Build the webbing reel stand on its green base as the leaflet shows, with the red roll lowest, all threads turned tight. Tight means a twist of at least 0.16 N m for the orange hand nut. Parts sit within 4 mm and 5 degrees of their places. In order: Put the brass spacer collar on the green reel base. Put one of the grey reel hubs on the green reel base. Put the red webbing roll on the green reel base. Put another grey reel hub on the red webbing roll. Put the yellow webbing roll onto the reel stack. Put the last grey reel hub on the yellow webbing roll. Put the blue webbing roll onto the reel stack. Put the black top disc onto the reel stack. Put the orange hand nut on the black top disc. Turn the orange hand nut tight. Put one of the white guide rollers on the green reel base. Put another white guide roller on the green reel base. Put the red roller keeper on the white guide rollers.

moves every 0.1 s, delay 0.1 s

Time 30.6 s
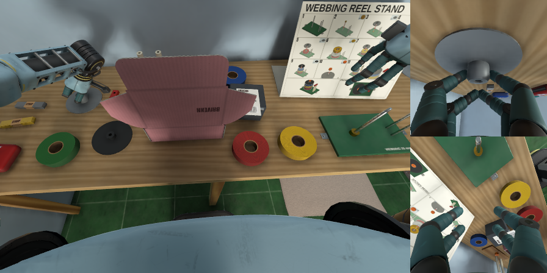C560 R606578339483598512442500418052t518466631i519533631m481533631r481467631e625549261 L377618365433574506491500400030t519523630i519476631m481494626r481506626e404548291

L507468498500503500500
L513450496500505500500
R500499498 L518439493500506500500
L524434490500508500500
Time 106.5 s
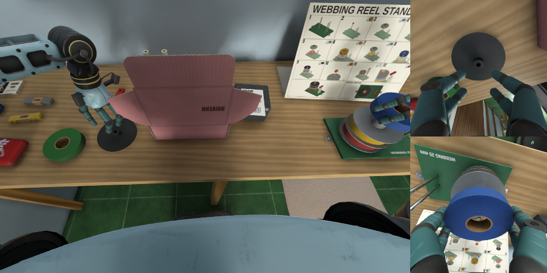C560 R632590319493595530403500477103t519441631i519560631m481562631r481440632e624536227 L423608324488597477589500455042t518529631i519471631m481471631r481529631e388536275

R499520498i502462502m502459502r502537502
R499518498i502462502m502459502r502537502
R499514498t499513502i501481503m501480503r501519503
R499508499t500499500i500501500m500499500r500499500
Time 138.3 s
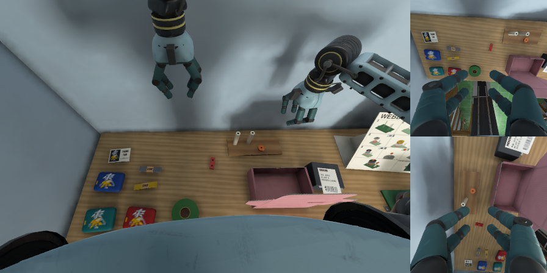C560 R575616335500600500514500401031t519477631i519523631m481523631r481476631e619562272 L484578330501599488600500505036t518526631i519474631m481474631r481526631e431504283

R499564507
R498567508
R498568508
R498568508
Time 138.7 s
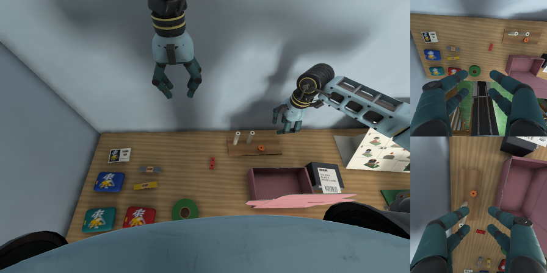C560 R574636338500600499513499401031t519477631i519523631m481523631r481476631e616569274 L484578330501599488600500505036t518526631i519474631m481474631r481526631e431504283

R499567508
R499568507501501499500
R499567508
R498566508
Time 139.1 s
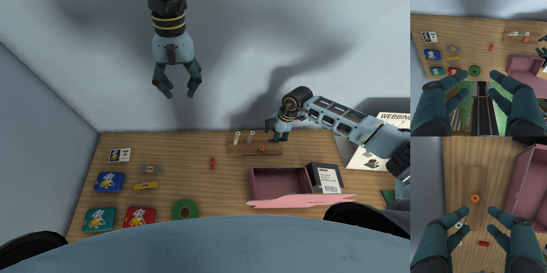C560 R574659341500600499513499401031t519477631i519523631m481523631r481476631e610578277 L484578330501599488600500505036t518526631i519474631m481474631r481526631e431504283

R498559507
R498548505
R499530502
hold
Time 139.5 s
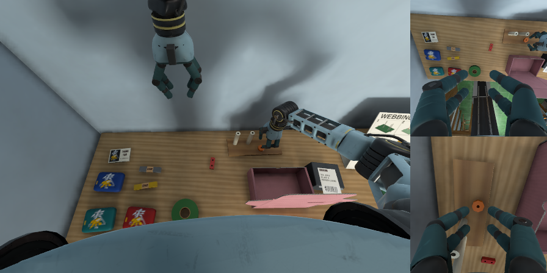C560 R574678343501600499513499401031t519477631i519523631m481523631r481476631e601587280 L484578329501599488600500505036t518526631i519474631m481474631r481526631e431504283

hold
hold
hold
hold
hold
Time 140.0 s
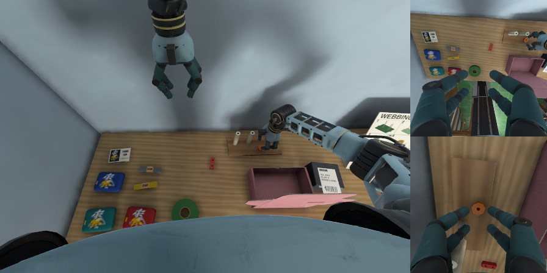C560 R574680343501600500513500401031t519477631i519523631m481523631r481476631e599588281 L484578330501599488600500505036t518526631i519474631m481474631r481526631e431504283

hold
R498499500
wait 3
R499510498
R499521498
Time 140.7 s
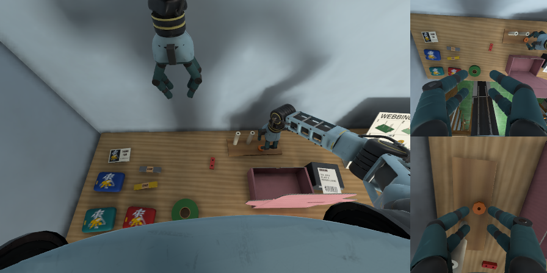C560 R574680344501600500513500401031t519477631i519523631m481523631r481476631e599589281 L484578329501599488600500505036t518526631i519474631m481474631r481526631e431504283

R499530498
R500531498
R500527499
R499522498
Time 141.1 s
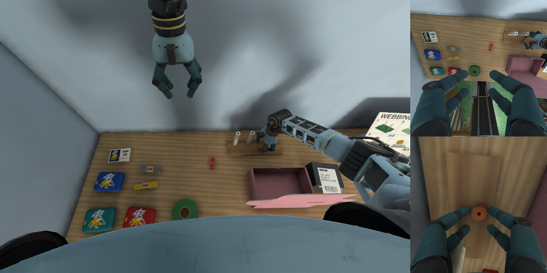C560 R574688343501600499513499401031t519477631i519523631m481523631r481476631e594592282 L484578330501599488600500505036t518526631i519474631m481474631r481526631e431504283

R499513498
R499506498
hold
Rt500505500i500494500m500494500r500505500
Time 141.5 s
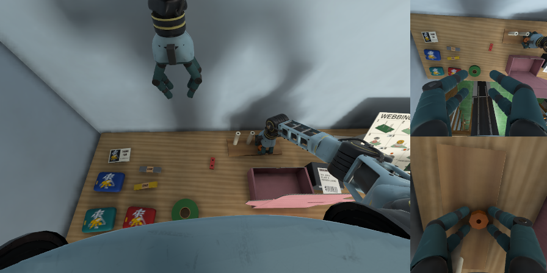C560 R574694343501600499513499401031t519477631i519523631m481523631r481476631e590594283 L484578329501599488600500505036t518526631i519474631m481474631r481526631e431504283

hold
Rt500505500
Rt500505500i500494500m500494500r500504500
Rt500505500i500494500m500494500r500504500
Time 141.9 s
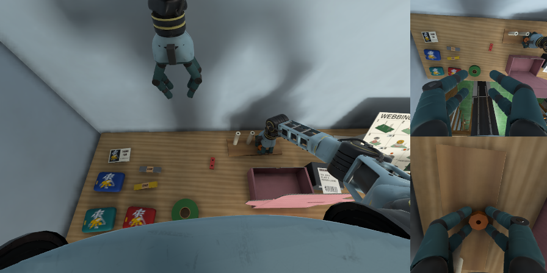C560 R574694343501600500513500401021t519481631i519519631m481519631r481480631e590595283 L484578329501599488600500505036t518526631i519474631m481474631r481526631e431504283

R499499499t500505500i500494500m500494500r500504500
Rt500505500i500494500m500494500r500504500
Rt500506500i500494500m500500499r500504501
Rt500506499i500494499r500505500
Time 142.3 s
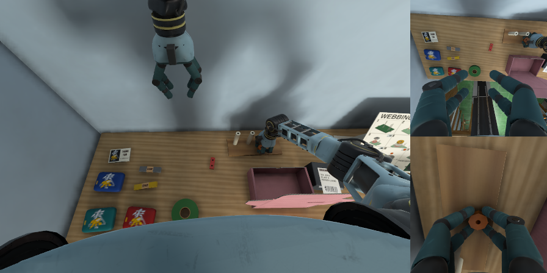C560 R574694343501600500513500401011t519486632i519513632m481514632r481484631e590595283 L484578329501599488600500505036t518526631i519474631m481474631r481526631e431504283

Rt500507499i500493499r500505500
Rt500507499i500493499r500506499
Rr500506499
Rt499505499m500499500r500507499
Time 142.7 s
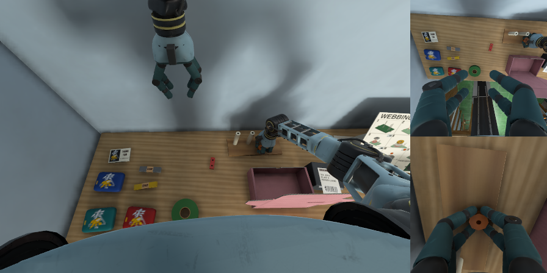C560 R574694343501600500513500401004t519491632i519511633m481516631r481487632e590595283 L484578330501599488600500505036t518526631i519474631m481474631r481526631e431504283

Rm500499500
Rm500499500r500507499
Rr500504499
Rt500509496i500485493m500488496r500512495
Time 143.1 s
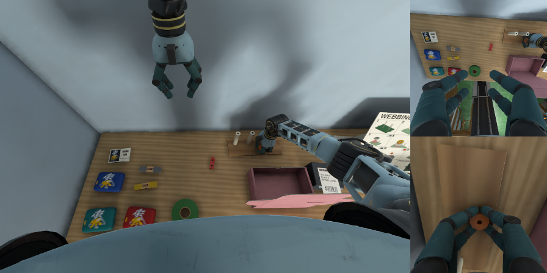C560 R574694343501600500513500401003t519492632i519511633m481517632r481489632e590594283 L484578330501599488600500505036t518526631i519474631m481474631r481526631e431504283

Rt500514493i500476488m500480491r500521489
Rt500518490i500470483m500474487r500527485
hold
Rm500481490r500523487
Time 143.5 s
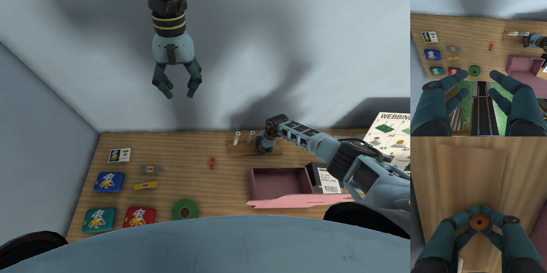C560 R574695343501600500513500401000t521497630i519509632m481509629r481493631e590595283 L484578329501599488600500505036t518526631i519474631m481474631r481526631e431504283

hold
Rm500485492
hold
hold
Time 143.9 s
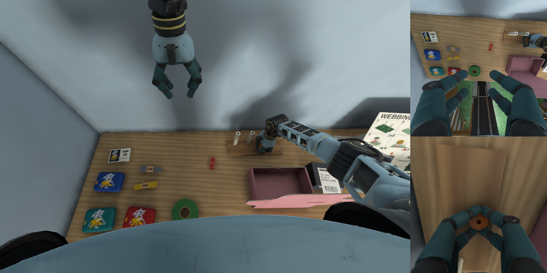C560 R574695343501600500513500401000t521497630i519509632m481507628r481493630e590595283 L484578329501599488600500505036t518526631i519474631m481474631r481526631e431504283

R499490499500495501500
R500481499500490501500
R502472498500483500500
R505469495500479500500
R511470492500477500500
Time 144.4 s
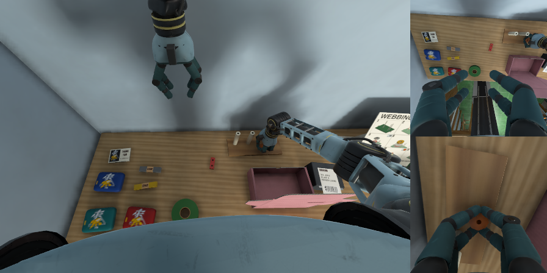C560 R574690343500600500522500402000t521497630i519509632m481507628r481493630e594592282 L484578329501599488600500505036t518526631i519474631m481474631r481526631e431504283

R517474488500476500500
R521478486500476500500
R523480485500476500500
R523481486500476500500
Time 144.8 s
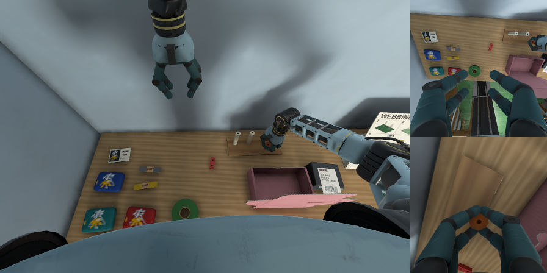C560 R579681341501600500547500412000t521497630i519509632m481507628r481493630e603587279 L484578329501599488600500505036t518526631i519474631m481474631r481526631e431504283

R523482486499476500500
R523482486499476500500
R523482486499476500500
R524482485500476500500
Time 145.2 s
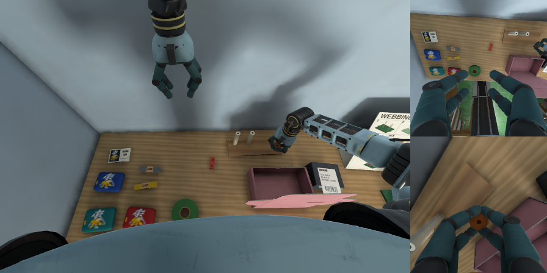C560 R587675336501600500569500428000t521497630i519509632m481507628r481493630e610581274 L484578330501599488600500505036t518526631i519474631m481474631r481526631e431504283

R524482485500476500500
R524481485500476500500
R523481486500476500500
R523481486500476500500
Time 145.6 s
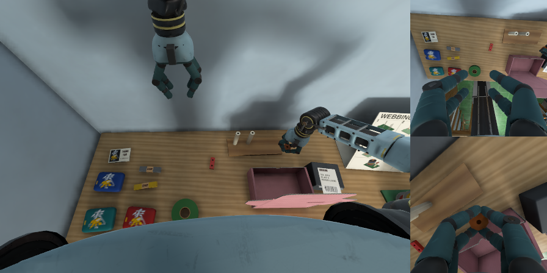C560 R595670332501600500586500450000t521497630i519509632m481507628r481493630e616575269 L484578330501599488600500505036t518526631i519474631m481474631r481526631e431504283

R523482486500476500500
R523482486500476500500
R524482486500476500500
R523482486500476500500
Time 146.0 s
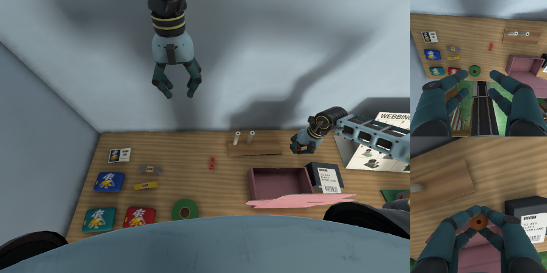C560 R603664327500600500597500475000t521497630i519509632m481507628r481493630e620568264 L484578330501599488600500505036t518526631i519474631m481474631r481526631e431504283

R523482486499476500500
R523482485499476500500
R523481485500476500500
R523481485500476500500
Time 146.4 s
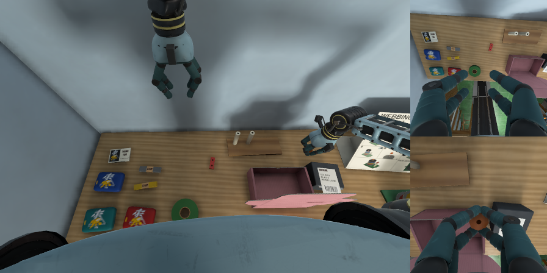C560 R611658323500600500600500502000t521497630i519509632m481507628r481493630e623562260 L484578330501599488600500505036t518526631i519474631m481474631r481526631e431504284

R523482486500477500500
R520484488500479500500
R516487490500483500500
R510491493500489500500
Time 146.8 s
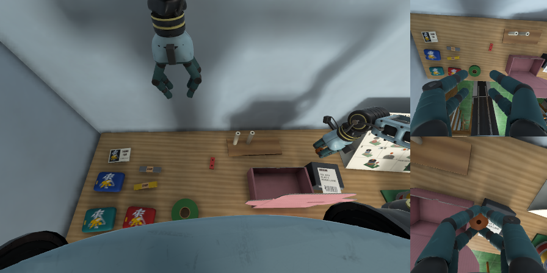C560 R618652319500600500596500529000t521497630i519509632m481507628r481493630e625555255 L484578330501599488600500505036t518526631i519474631m481474631r481526631e431504284

hold
hold
hold
hold
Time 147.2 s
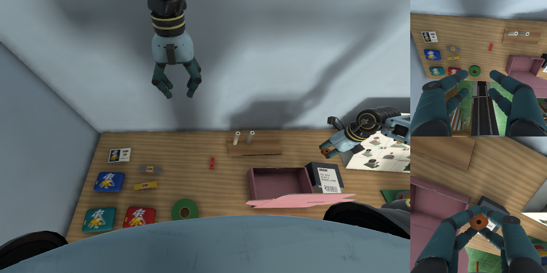C560 R621650317500600500593500538000t521497630i519509632m481507628r481493630e626553253 L484578330501599488600500505036t518526631i519474631m481474631r481526631e431504284

hold
B494496500
B485489500
B473482500
B464475501
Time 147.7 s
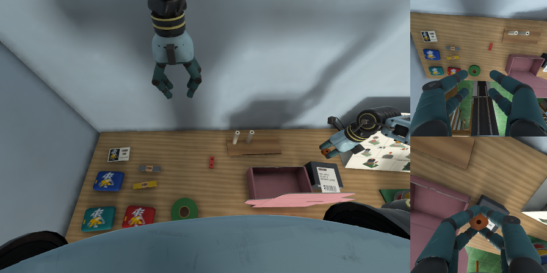C561 R622650316500600499593500538000t521497629i519509632m481507628r481493630e627552251 L485578329501599487600500505036t518526631i519474631m481474631r481526631e433504281

B456470501
B451466501
B448464500
B448464500
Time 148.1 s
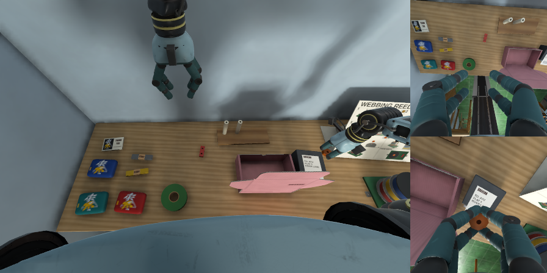C560 R621650317500600500593500538000t521497629i519509632m481507628r481493630e626552253 L484577329501599488600500505036t518526631i519474631m481474631r481526631e431503283

B450466500
B455469501
B462473501
B471480500
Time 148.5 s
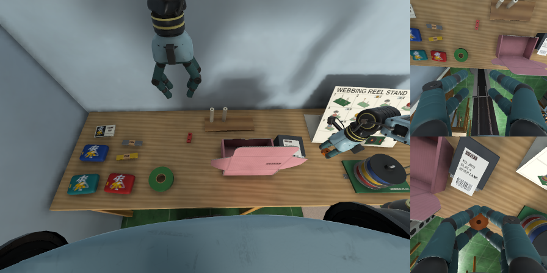C560 R621651318500600500593500538000t521497629i519509632m481507628r481493630e625553254 L484578330500599488600500505036t518526631i519474631m481474631r481526631e430504284

B481487500
hold
B499495500
B500488499
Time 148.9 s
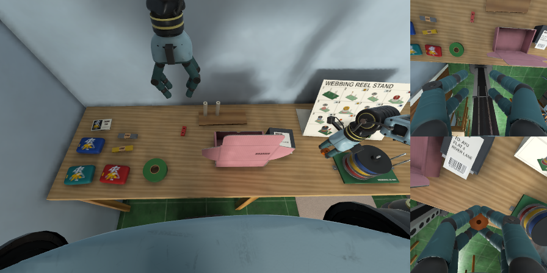C560 R620650318500600500593500538000t522498629i519509632m481507628r481493630e624553256 L483577330500599488600500505036t518526631i519474631m481474631r481526631e429504286

B499478499
B498469498
B497462497
B496455497
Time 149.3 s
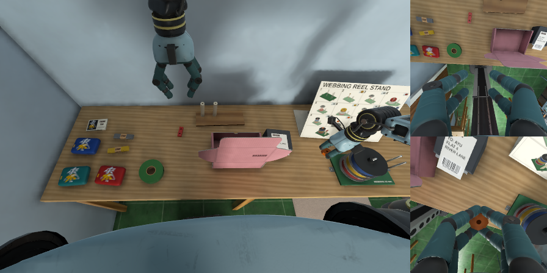C560 R622650317501600500593499538000t522498629i519509632m481507628r481493630e628553252 L485578329501599487600499505036t518526631i519474631m481474631r481526631e434504283

B496450497
B496447496
B496446496
B496446496
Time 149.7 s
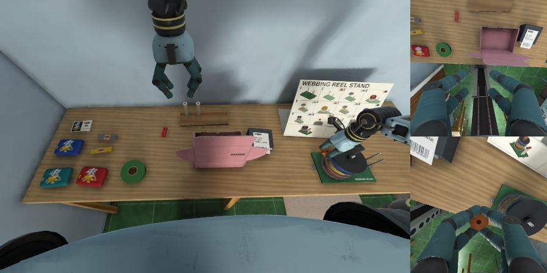C560 R621651317500600500593500538000t522498629i519509632m481507628r481493630e625553254 L484578330500599488600500505036t518526631i519474631m481474631r481526631e431504284

B496448497
B496451497
B496455497
B497461497
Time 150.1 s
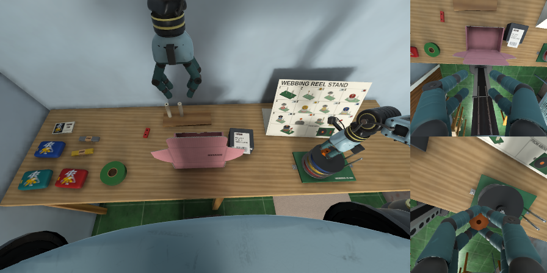C560 R621651317500600500593500538000t522498629i519509632m481507628r481493630e625553253 L484578330500599488600500505036t518526631i519474631m481474631r481526631e430504283

B498468498
B499477498
B499486499
hold
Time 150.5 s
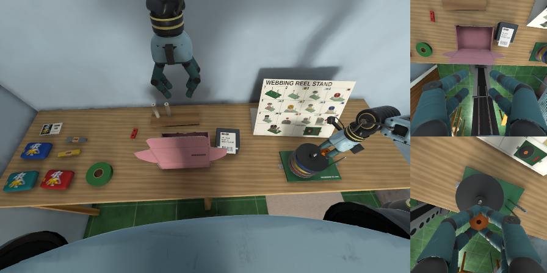C560 R620651317500600500593500538000t522498629i519509632m481507628r481493630e624553254 L483578330500599488600500505036t518526631i519474631m481474631r481526631e429504284

hold
hold
hold
hold
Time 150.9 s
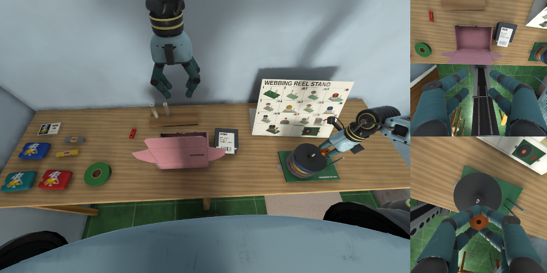C560 R621650317500600500593500538000t522498629i519509632m481507628r481493630e626553253 L484578330501599488600500505036t518526631i519474631m481474631r481526631e431504284

R501500500
R498507503502499500500
R494516506503498499500
R492524508504498499500
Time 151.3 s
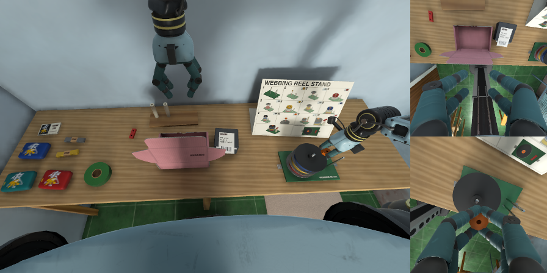C560 R621651318500600500593500538000t522498629i519509632m481507628r481493630e625553254 L484578330500599488600500505036t518526631i519474631m481474631r481526631e430504284

R493526507504498498500
R496519505503498499500
hold
hold
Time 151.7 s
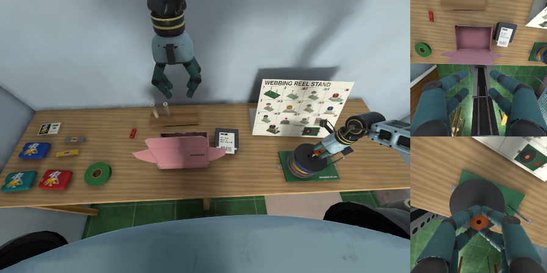C560 R619659320501600504592497540000t522498629i519509632m481507628r481493630e625558257 L484578330501599488600500505036t518526631i519474631m481474631r481526631e431504284

hold
hold
hold
R498500499
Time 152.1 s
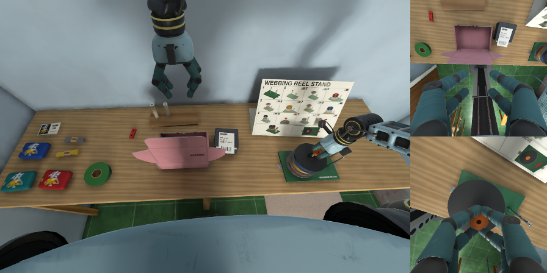C560 R619660321501600505591497541000t522498629i519510632m481507628r481493630e624559257 L484578330500599488600500505036t518526631i519474631m481474631r481526631e431504284

R497502499501500499500
R497503499
R497504498
R497505498501501500500
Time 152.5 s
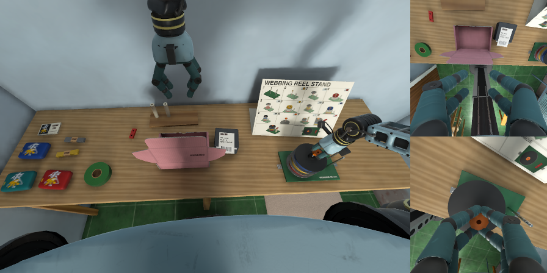C560 R619661321502600505591496541000t522498629i519510632m481507628r481493630e624559257 L484578330501599488600500505036t518526631i519474631m481474631r481526631e431504284

R498505498
R499506499
R499505499
R499504499
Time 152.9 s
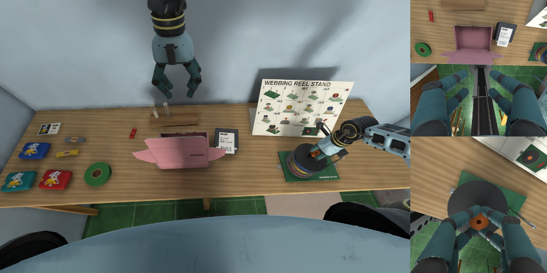C560 R619663321502600506592496540000t522498629i519510633m481506628r481493630e624560257 L484578330501599488600500505036t518526631i519474631m481474631r481526631e431504284

hold
R499497499
hold
hold
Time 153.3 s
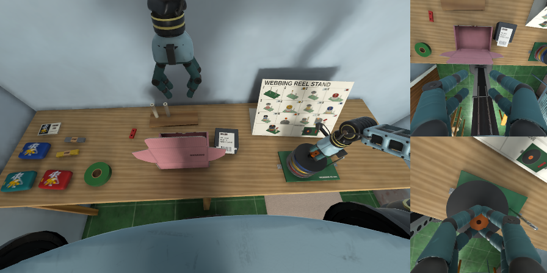C560 R619663321502600506592496540000t522499629i519509633m481507628r481493631e624561258 L484578330501599488600500505036t518526631i519474631m481474631r481526631e431504284

hold
hold
hold
R499498499497500500500
R499499499494501501500
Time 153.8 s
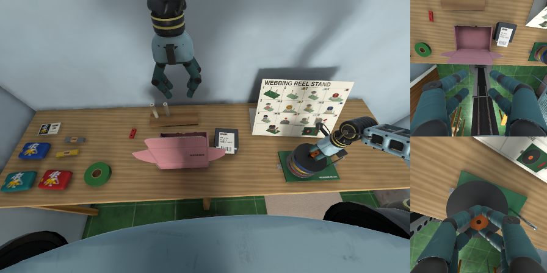C560 R619663321502600506592496540000t522499629i519509633m481507628r481493631e624560257 L484578330501599488600500505036t518526631i519474631m481474631r481526631e431504283

R499500500494508501500
R499500500496518501500
R499499499499536501500
R499499499500551500500
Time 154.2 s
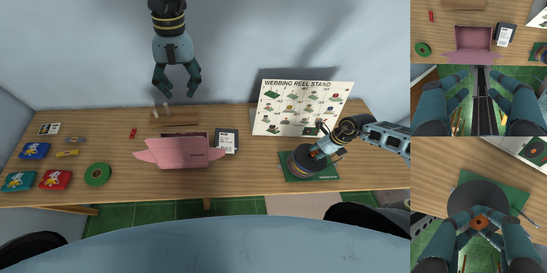C560 R619663321501600500594499533000t522499629i519509633m481507628r481493631e623562259 L484578330501599488600500505036t518526631i519474631m481474631r481526631e431504283

R499499499501562500500
R499499499500564500500
R499499499500553500500
R499499499500540500500
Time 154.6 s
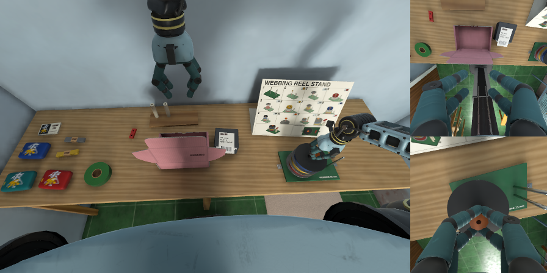C560 R619663321501600500596499472000t522499629i519509633m481507628r481493631e623563259 L484578330501599488600500505036t518526631i519474631m481474631r481526631e431504284

R499499499500529500500
R499499499501524500500
R499498499501523500500
R499498499500523500500
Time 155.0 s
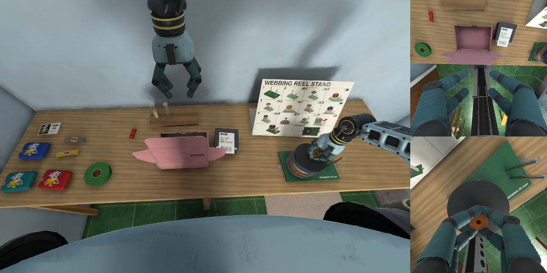C560 R619663321501600500577499436000t522499629i519509632m481507628r481492631e623563259 L484578330501599488600500505036t518526631i519474631m481474631r481526631e431504284

R500498499500523500500
R500498499500522501500
R500498499500522501500
R499497499500497500500
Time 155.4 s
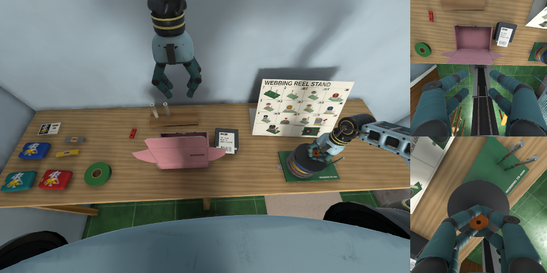C560 R619663321501600500558500418000t522499629i519509632m481507628r481492631e623563259 L484578330501599488600500505036t518526631i519474631m481474631r481526631e431504284

hold
hold
hold
hold
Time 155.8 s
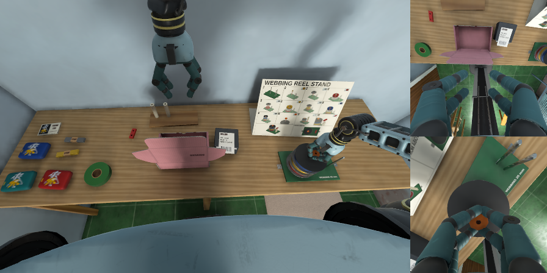C560 R618663321502600500559499419000t522499629i519509632m481507628r481492631e623563259 L484578330500599488600500505036t518526631i519474631m481474631r481526631e431504284

R499497499500508500500
R499497499500517500500
R499497499500524500500
R499497499501526501500
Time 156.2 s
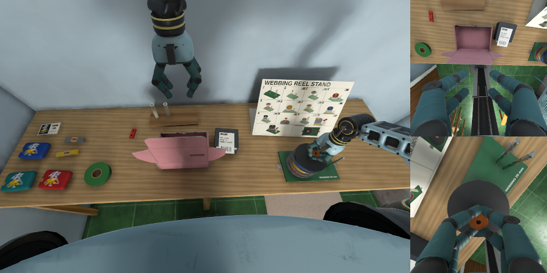C560 R618663321502600500553499415000t522499629i519509632m481507628r481492631e623563259 L484578330501599488600500505036t518526631i519474631m481474631r481526631e431504283

R499497499501527501500
R499497499501528501500
R499497499500528500500
R499497499500528500500
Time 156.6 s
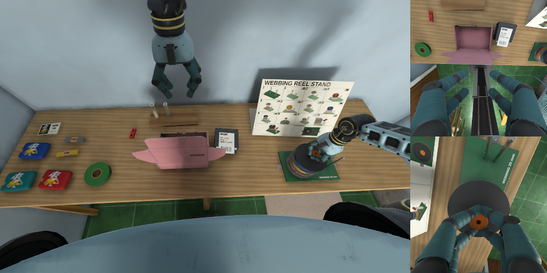C560 R618663321502600501525500403000t522499629i519509632m481507628r481492631e623563259 L484578330501599488600500505036t518526631i519474631m481474631r481526631e431504283

R499497499500527501500
R499497499501527501500
R499497498501527501500
R499497498501527500500
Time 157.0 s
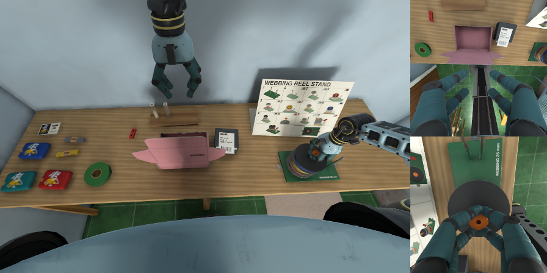C560 R618663321502600500494500400000t522499629i519509632m481507628r481492631e623563259 L484578330501599488600500505036t518526631i519474631m481474631r481526631e431504283

R499497498500527500500
R499497498500528500500
R499497498501528501500
R499497498501528501500
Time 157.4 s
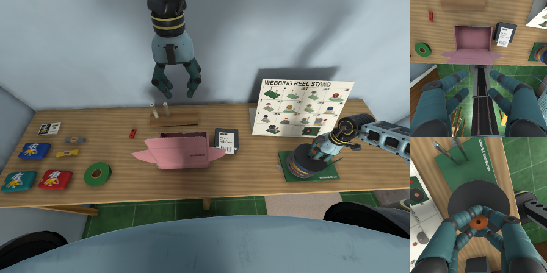C560 R618663321502600500464501407000t522499629i519509632m481507628r481492631e623563258 L484578329501599488600500505036t518526631i519474631m481474631r481526631e431504283

R499497498501527501500
R499497498501527500500
R499497498501527500500
R499497498501527500500
